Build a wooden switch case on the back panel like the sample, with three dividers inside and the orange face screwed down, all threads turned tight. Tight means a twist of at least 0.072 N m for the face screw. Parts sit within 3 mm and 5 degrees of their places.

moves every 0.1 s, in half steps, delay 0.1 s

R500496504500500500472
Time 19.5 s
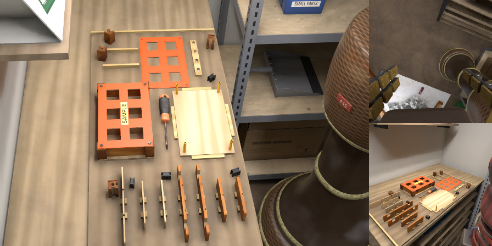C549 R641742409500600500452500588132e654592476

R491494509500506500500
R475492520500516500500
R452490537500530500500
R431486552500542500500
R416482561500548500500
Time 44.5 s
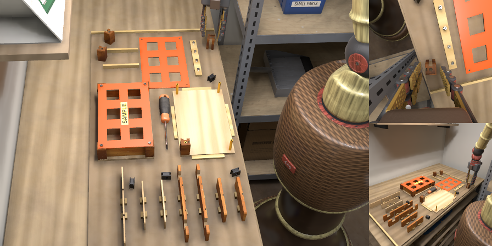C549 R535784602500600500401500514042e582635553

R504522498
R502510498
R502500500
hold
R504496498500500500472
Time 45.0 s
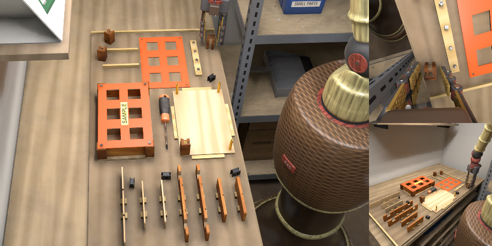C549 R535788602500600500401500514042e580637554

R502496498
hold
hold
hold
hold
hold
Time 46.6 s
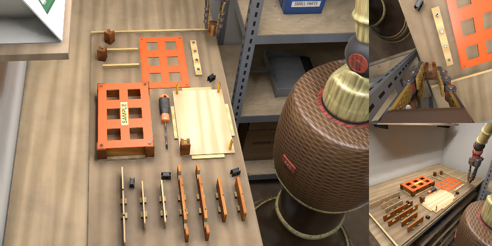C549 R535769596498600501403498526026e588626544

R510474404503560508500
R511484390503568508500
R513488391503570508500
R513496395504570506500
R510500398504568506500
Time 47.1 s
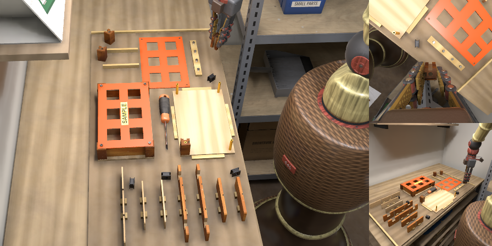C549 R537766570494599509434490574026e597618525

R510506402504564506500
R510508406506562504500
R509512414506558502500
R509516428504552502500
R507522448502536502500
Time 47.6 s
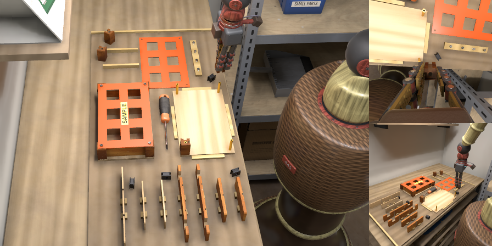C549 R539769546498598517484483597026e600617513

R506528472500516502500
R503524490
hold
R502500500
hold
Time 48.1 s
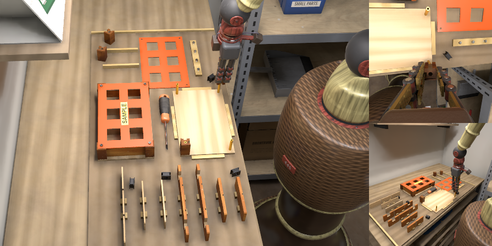C549 R539774542498598517491483598026e597619513

hold
hold
R502502500
R502506500
R502506500
R502504500
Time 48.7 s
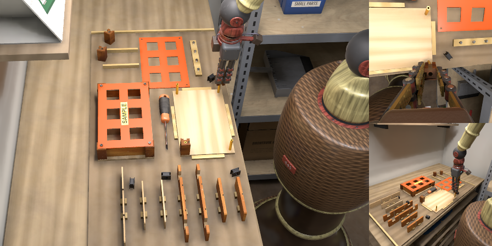C549 R539776542498598517491483598026e595620513

R502502502
R502500504
R503500508
R503500510
R502500506
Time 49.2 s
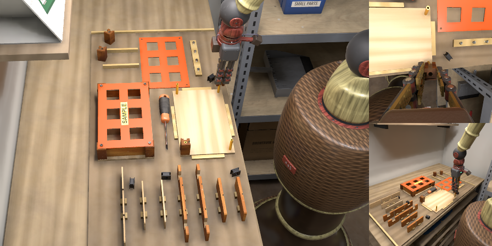C549 R539776543498599517491483598026e595620514

R498498506500502500500
R499500508492500499500
R501500508484500499500
R503500508482500499500
R502500504484500499500
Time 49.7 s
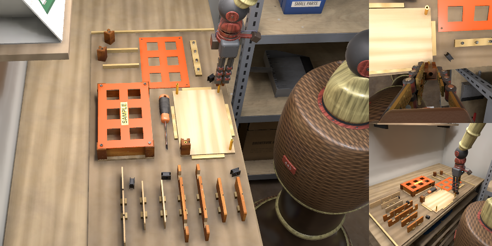C549 R539777544499600508491492599026e593620518

R502502500490500499500
R502502498494500500500
hold
hold
hold
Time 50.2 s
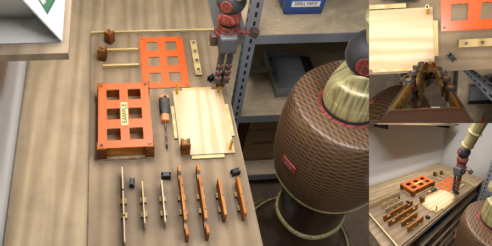C549 R539778545500600500491500600026e591621520

hold
hold
R502498498
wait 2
R504496498
hold
R504504498
R502518498
R502528498498500500500
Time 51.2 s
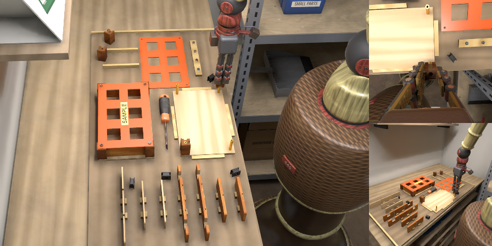C549 R539779544500600500491500600026e590622521

R502530500
R504524500
R504518498
R502510498
hold
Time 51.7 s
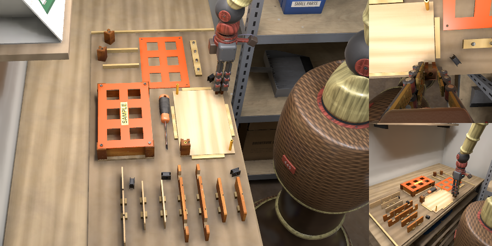C549 R539786544500600500491500600026e585625523

R502498500500498500500
hold
hold
R502500498500500500516
hold
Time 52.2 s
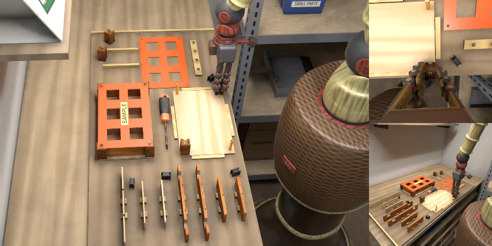C549 R539786544500600500490500600026e585625524

hold
hold
R504498500
R504496500
hold
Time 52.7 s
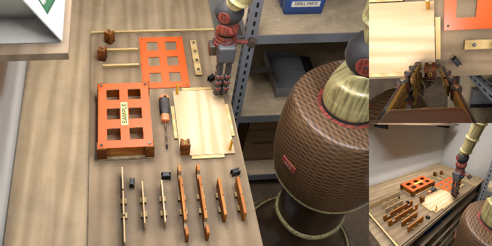C549 R539787544500600500490500600042e585626524

hold
R502484498
R502464498
R502450500
R504450500
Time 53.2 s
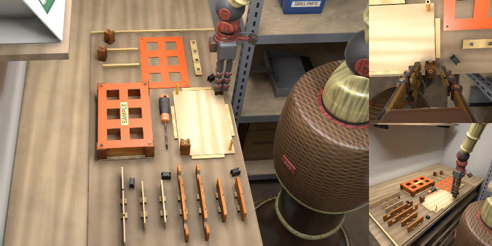C549 R539781544500600500490500600042e589622521

R504462500
hold
hold
hold
R502496498
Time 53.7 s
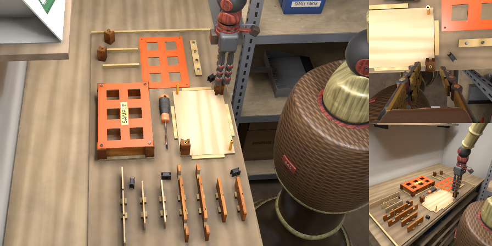C549 R539776544500600500490501600042e592620520

R492492501500502500500
R473488510500504500500
R449484521500504500500
R424480529500506500500
R410476534500508500500
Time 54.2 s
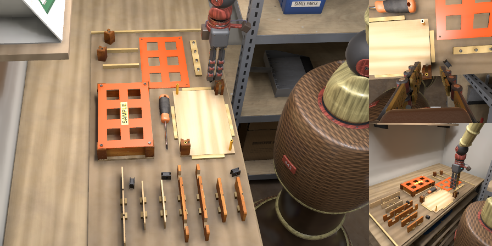C549 R528773549501600499494501600042e586622522

R404472536500508502500
R402474536502508502500
R401478538502510502500
R399486538500510502500
R397492538500508502500
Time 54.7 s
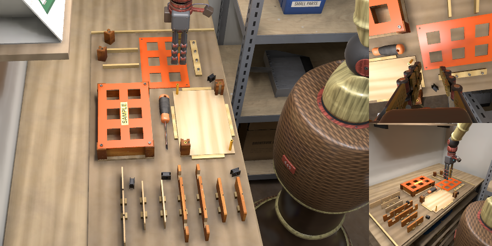C549 R500768559501600499502501600042e572629528

R397496538502508502500
R397498538502510502500
R399502538502510502500
R399508538502508502500
R399514538500508504500
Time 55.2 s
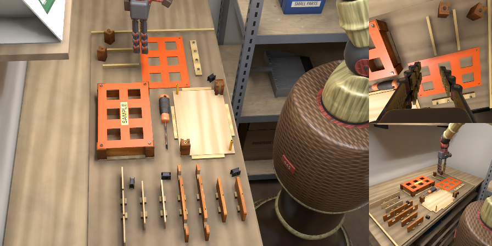C549 R471769570501600500511500599042e553644535

R399518538500508504500
R406520536502508502500
R412522534502508502500
R430522528502508504500
R455524517
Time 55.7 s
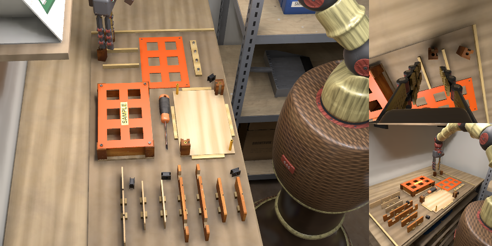C549 R446776580501600499518500598042e537668542

R479516509
hold
R504496500
hold
hold
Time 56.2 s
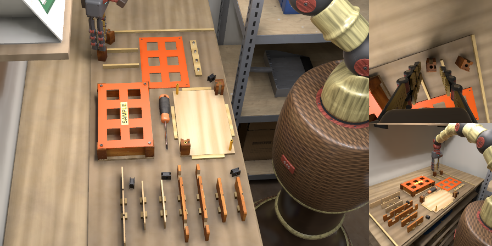C549 R443779581500600500519500598042e535672543

hold
R502510500500502500500
R502522500500504500500
R504530500
R504526500
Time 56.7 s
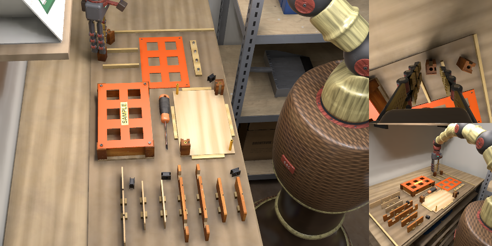C549 R442783581500600500520500598042e534675544

R504524498
R504520498
R504512498
hold
hold
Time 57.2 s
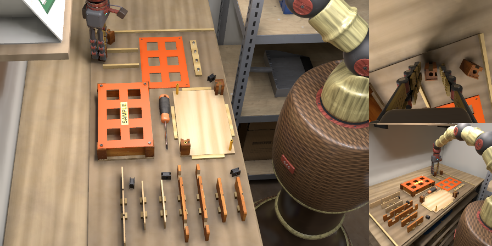C549 R443789581500600500520500598042e533678544

R504494498500500500472
hold
hold
hold
hold
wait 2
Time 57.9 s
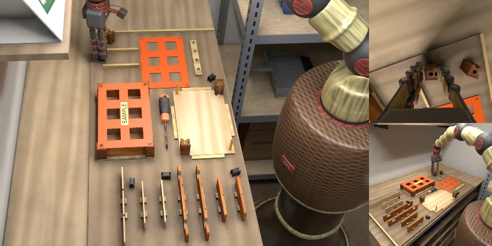C549 R443789581500600500520500598028e533678544

hold
hold
hold
hold
hold
R502472500
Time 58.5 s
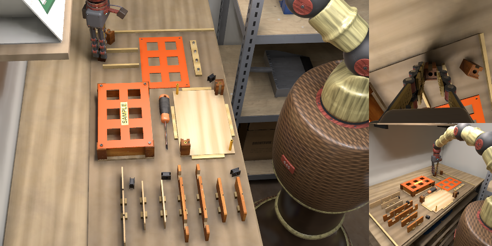C549 R443789581500600500520500598025e533678544

R502446500
R504428498
R508428495
R519432485
R534442470502498500500
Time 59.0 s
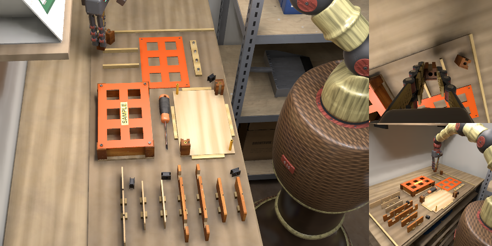C549 R445771579499600500520500598025e537667542

R560460446502494500500
R579474427504492498500
R587484419504494498500
R587486421504494498500
R585488421502492496500
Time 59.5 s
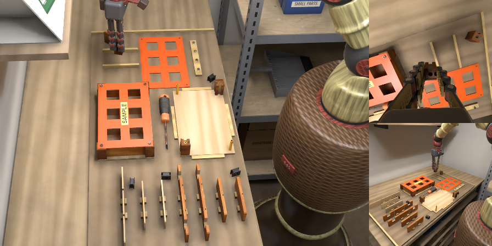C549 R463766561499600504515496599025e551644530

R585488421502492496500
R585490419502494498500
R587490419502494498500
R589492422504492498500
R587494419504492498500
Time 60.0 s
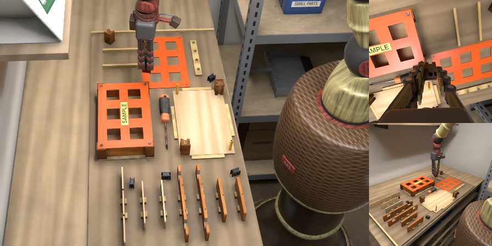C549 R489765537499600509507492599025e567629517

R587496419502494498500
R585498421502494496500
R585500421502494496500
R585500419502494498500
R587502419502492500500
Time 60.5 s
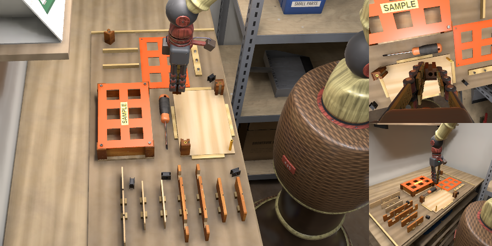C549 R509765517500599512501488599025e583621506

R587504419502492500500
R587506421502494498500
R583506421502494498500
R583508421502494498500
R581510423502494498500
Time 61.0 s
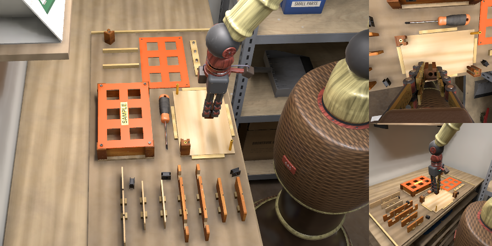C549 R532767495498599516495484599025e598617497

R570512434502494498500
R555514449500494498500
R534522470
R515528487
R502520498
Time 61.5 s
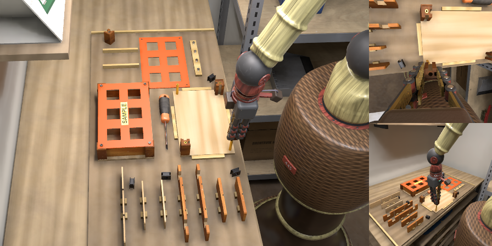C549 R545773483499599517491483598025e600618492

R498504502500500500500
R500496502
hold
hold
hold
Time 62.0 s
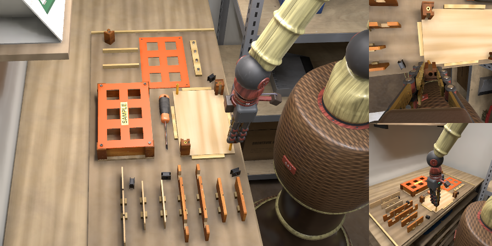C549 R545774483499599517491483598025e600618492

R498498502
R498498504
hold
hold
hold
R502504502
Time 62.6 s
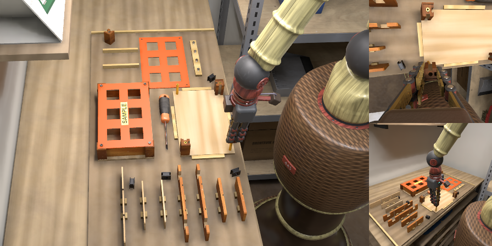C549 R545774483499599517491483598025e599618492

R502508502
R502508502
R502506502
R504502504
R503500508
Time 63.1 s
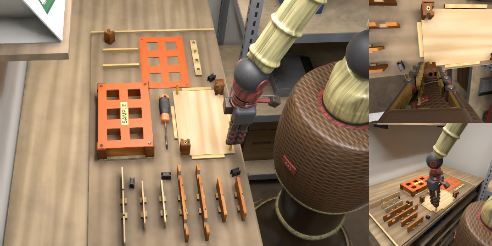C549 R545776483498599517491483598025e598619492

R503500510
R501500510
R499498508
R497498508498500500500
R499498510492500499500
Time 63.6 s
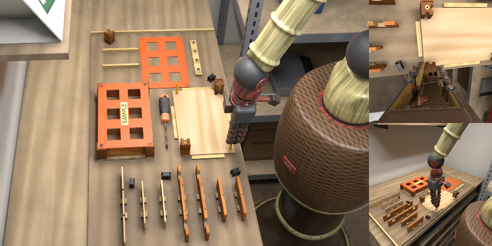C549 R545777485499599514491486599025e598619493

R501500510484500499500
R503502508482500499500
R502502506484500499500
R500502502488500499500
R500502500492500499500
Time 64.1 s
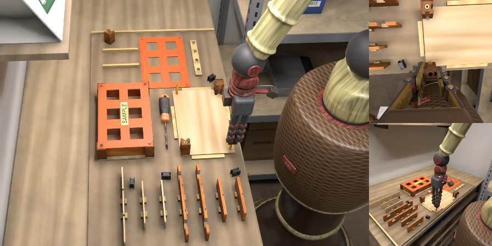C549 R545777486500600501491499600025e597618497

hold
hold
hold
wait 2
R504496500
hold
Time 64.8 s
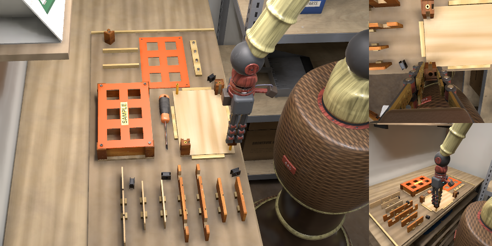C549 R545778486500600500491500600025e597618497

hold
R502498502
hold
R502500502
R502508502
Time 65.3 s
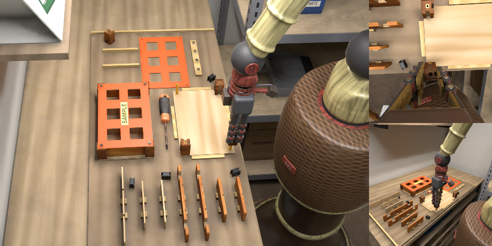C549 R545778486500600500491500600025e597618497

R502516500
R502520500
R502522502
R502522502
R502520502
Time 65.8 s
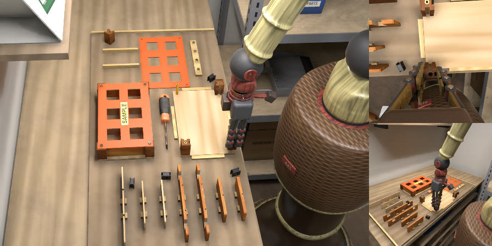C549 R545785486500600500491500600025e591622496

R502514502
R502510500
hold
hold
R502500502500500500517
hold
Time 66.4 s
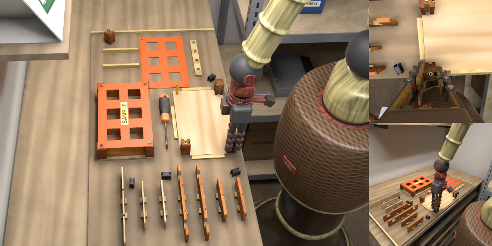C549 R545787486500600500491500600025e589623495

hold
hold
hold
hold
hold
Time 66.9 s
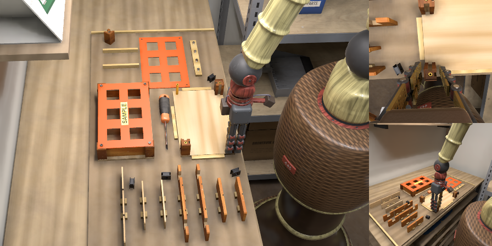C549 R545787486500600500491500600042e589623495

hold
R502492500
R502474500
R502456502
R502450502
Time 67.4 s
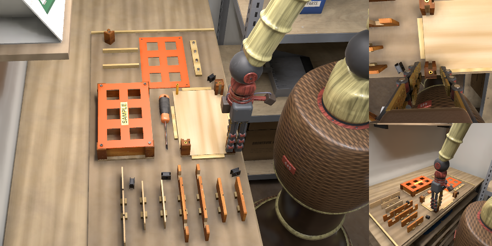C549 R545782486500600500491500600042e593620496

R500454502
R500472500
hold
hold
hold
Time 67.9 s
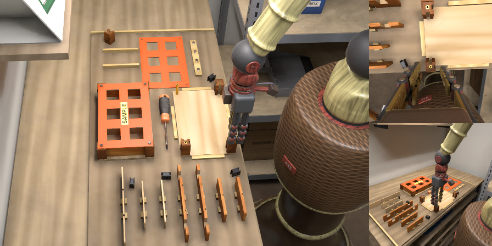C549 R545776486500600500491500600042e598618497

hold
hold
R487494521500496500500
R469490542500492500500
R450484563500486500500
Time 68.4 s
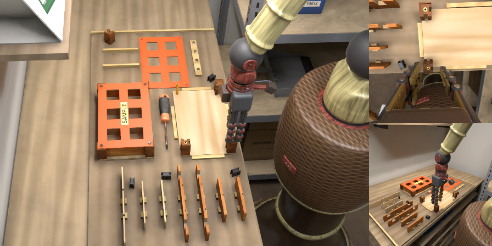C549 R542776490500600500488500599042e597618499

R435480578500482500500
R426478589500482500500
R424478593502480500500
R424478593502480500500
R424480591502480502500
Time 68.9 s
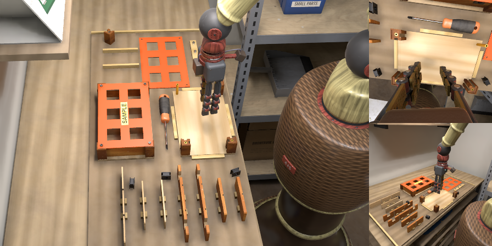C549 R522771513501600499470502596042e587620508

R424482591502480502500
R424484593502480502500
R424490593504480500500
R422494593504478502500
R424496591502478502500
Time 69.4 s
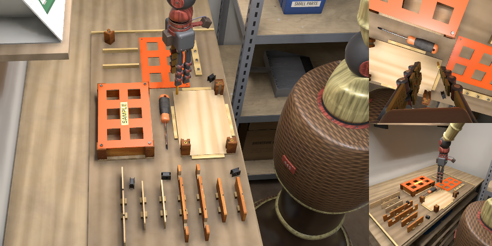C549 R501768539501600499453501588042e574627519

R424496591502480502500
R424498591502480502500
R424500593502480502500
R424502591502480502500
R424506591504480502500
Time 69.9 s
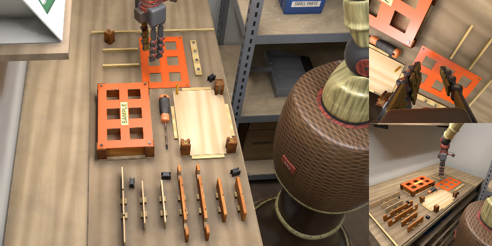C549 R480769565501600498437502577042e559639533

R424510591504480502500
R424514589502480502500
R424516589502480502500
R424516589502480502500
R429516584502480504500
